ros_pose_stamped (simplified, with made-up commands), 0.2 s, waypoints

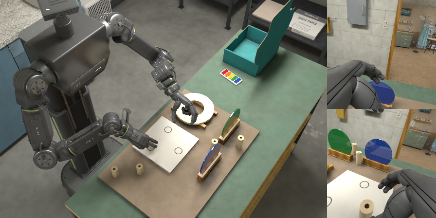R 418 18 965, 2 49 -87, 100 2 3, 56, tips 12 5 104, 21 73 106, 5 74 105, -8 34 54, -18 33 47. L 536 96 1116, 40 -63 -67, -87 -48 -6, 57, tips 13 -5 105, 20 -74 106, 5 -74 105, -8 -34 55, -18 -33 50. Base. Camera 992 -566 2205, -40 48 -78, 78 62 -2
right_pose: {position: {x: 0.4181, y: 0.0175, z: 0.9655}, orientation: {x: -0.676, y: -0.692, z: -0.187, w: 0.171}}
right_gripper: {position: 0.0562}
right_thumb: {thumb_x: 0.0121, thumb_y: 0.0046, thumb_z: 0.1045}
right_index: {index_x: 0.0205, index_y: 0.0731, index_z: 0.1057}
right_middle: {middle_x: 0.0049, middle_y: 0.0736, middle_z: 0.1054}
right_ring: {ring_x: -0.0084, ring_y: 0.0338, ring_z: 0.0538}
right_little: {little_x: -0.0183, little_y: 0.0331, little_z: 0.0468}
left_pose: {position: {x: 0.5362, y: 0.0958, z: 1.1161}, orientation: {x: 0.780, y: -0.476, z: 0.365, w: 0.182}}
left_gripper: {position: 0.0566}
left_thumb: {thumb_x: 0.0127, thumb_y: -0.0051, thumb_z: 0.1046}
left_index: {index_x: 0.0198, index_y: -0.0742, index_z: 0.1056}
left_middle: {middle_x: 0.0052, middle_y: -0.0745, middle_z: 0.1053}
left_ring: {ring_x: -0.0078, ring_y: -0.0337, ring_z: 0.0555}
left_little: {little_x: -0.0180, little_y: -0.0328, little_z: 0.0504}
base: {forward: 0.0000, left: 0.0000, turn_left: 0.000}

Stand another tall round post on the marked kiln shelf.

right_pose: {position: {x: 0.4446, y: 0.0003, z: 1.0055}, orientation: {x: -0.675, y: -0.692, z: -0.187, w: 0.173}}
right_gripper: {position: 0.0574}
right_thumb: {thumb_x: 0.0121, thumb_y: 0.0044, thumb_z: 0.1045}
right_index: {index_x: 0.0205, index_y: 0.0736, index_z: 0.1057}
right_middle: {middle_x: 0.0048, middle_y: 0.0741, middle_z: 0.1054}
right_ring: {ring_x: -0.0085, ring_y: 0.0339, ring_z: 0.0544}
left_pose: {position: {x: 0.5690, y: 0.1348, z: 1.0761}, orientation: {x: 0.815, y: -0.485, z: 0.282, w: 0.142}}
left_gripper: {position: 0.0573}
left_thumb: {thumb_x: 0.0128, thumb_y: -0.0042, thumb_z: 0.1046}
left_index: {index_x: 0.0198, index_y: -0.0730, index_z: 0.1056}
left_middle: {middle_x: 0.0052, middle_y: -0.0749, middle_z: 0.1053}
left_ring: {ring_x: -0.0088, ring_y: -0.0337, ring_z: 0.0554}
left_little: {little_x: -0.0182, little_y: -0.0332, little_z: 0.0501}
base: {forward: 0.0000, left: 0.0003, turn_left: 0.000}
